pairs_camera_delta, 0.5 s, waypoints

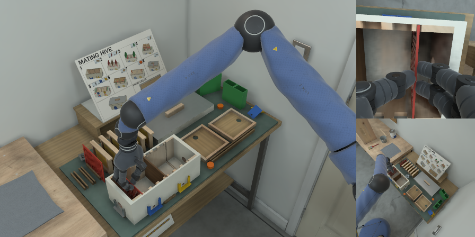R -176 236 1305, -4 78 63, -73 40 -55, 0, tips 0 -11 176, 15 9 178, -15 9 177. Base. Camera 1189, -1 -75 -66

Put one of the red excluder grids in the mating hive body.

position x=-1 y=+0 z=+2 grip=+8 thumb thumb_x=+0 thumb_y=-6 thumb_z=+0 index index_x=+0 index_y=+7 index_z=+0 middle middle_x=+0 middle_y=+6 middle_z=+0 | base forward=+0 left=+0 turn_left=+0.0
